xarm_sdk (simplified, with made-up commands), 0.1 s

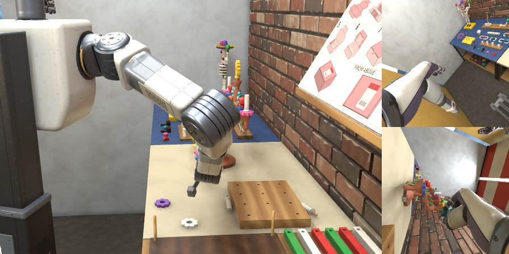R 362 -430 149, 90 -37 -24, 44 78 45, 8, tips 16 30 124, 16 60 125, 6 45 63, -10 43 56, -22 42 51. L 548 300 588, 0 0 -100, -100 0 0, 96, tips 15 12 123, 21 -106 124, 4 -106 125, -13 -107 122, -28 -104 102. Base. Camera -920 -696 601, 93 26 -28, 27 -96 -1
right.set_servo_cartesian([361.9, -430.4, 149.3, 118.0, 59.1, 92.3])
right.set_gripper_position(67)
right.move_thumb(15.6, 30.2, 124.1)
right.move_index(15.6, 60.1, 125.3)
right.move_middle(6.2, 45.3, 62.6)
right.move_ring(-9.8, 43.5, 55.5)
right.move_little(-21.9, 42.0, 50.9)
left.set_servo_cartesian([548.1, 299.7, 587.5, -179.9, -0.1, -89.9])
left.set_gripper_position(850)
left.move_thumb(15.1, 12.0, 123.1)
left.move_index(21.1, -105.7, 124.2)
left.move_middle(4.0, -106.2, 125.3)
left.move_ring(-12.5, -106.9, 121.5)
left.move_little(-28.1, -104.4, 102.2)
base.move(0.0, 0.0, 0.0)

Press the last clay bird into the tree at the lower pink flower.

right.set_servo_cartesian([362.2, -398.6, 157.8, 131.6, 71.7, 101.2])
right.set_gripper_position(0)
right.move_thumb(16.6, 47.2, 119.1)
right.move_index(18.5, 45.2, 119.4)
right.move_ring(-9.9, 43.7, 55.3)
right.move_little(-21.5, 42.0, 50.9)
left.set_servo_cartesian([548.4, 299.5, 587.4, -179.9, -0.1, -89.9])
